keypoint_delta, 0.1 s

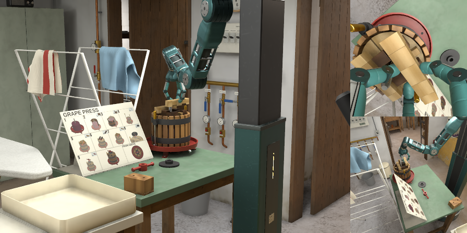R 3 346 2410, 2 100 0, -31 0 -95, 33, tips 0 -24 151, 25 14 152, -19 11 151. Base. Camera 621, 0 18 98, 100 0 0

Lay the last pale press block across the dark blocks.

R491515519490501485505500511t500503499i489494496m507496497 B500500500
